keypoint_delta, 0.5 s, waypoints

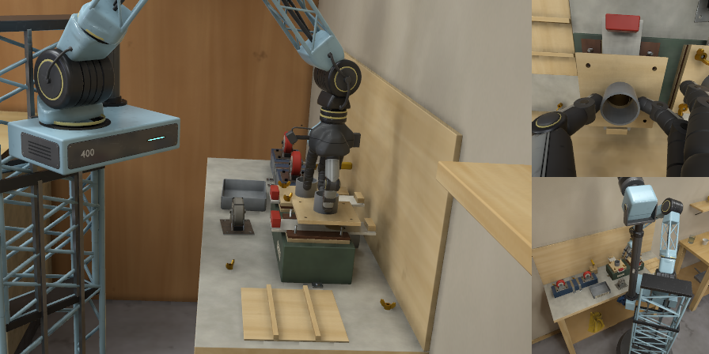R 169 495 1463, 0 100 0, -6 0 100, 49, tips 0 -37 176, 30 95 176, 0 35 178, -30 95 176. Camera 672, 2 30 95, 100 -6 0

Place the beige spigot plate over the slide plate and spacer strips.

R486502498500501515502501485t500524493i500500500m500464487r500501500
